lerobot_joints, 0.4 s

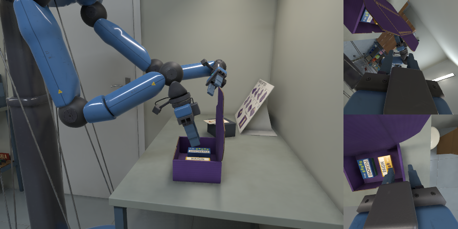R joints -8 8 110 -4 -98 9, 539 -163 151, 34 -1 -94, -3 -100 0, 40. L joints 11 42 56 70 -113 36, 620 125 279, -17 -92 -36, 54 -39 75, 40. Torso joints 756. Base. Camera 528 -884 412, -9 97 -24, 100 9 0
{"right_j1.pos": -8.4, "right_j2.pos": 8.1, "right_j3.pos": 109.5, "right_j4.pos": -3.7, "right_j5.pos": -97.9, "right_j6.pos": 8.8, "right_grip.pos": 42, "left_j1.pos": 11.2, "left_j2.pos": 41.8, "left_j3.pos": 55.7, "left_j4.pos": 70.5, "left_j5.pos": -112.8, "left_j6.pos": 36.5, "left_grip.pos": 43, "t1.pos": 756.2, "forward.pos": 0.0, "left.pos": 0.0, "turn_left.pos": 0.0}

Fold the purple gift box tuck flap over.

{"right_j1.pos": -8.3, "right_j2.pos": 8.1, "right_j3.pos": 109.6, "right_j4.pos": -3.6, "right_j5.pos": -98.0, "right_j6.pos": 8.7, "right_grip.pos": 42, "left_j1.pos": 11.6, "left_j2.pos": 45.3, "left_j3.pos": 43.4, "left_j4.pos": 80.5, "left_j5.pos": -112.0, "left_j6.pos": 59.9, "left_grip.pos": 43, "t1.pos": 756.1, "forward.pos": -0.1, "left.pos": 0.1, "turn_left.pos": 0.0}
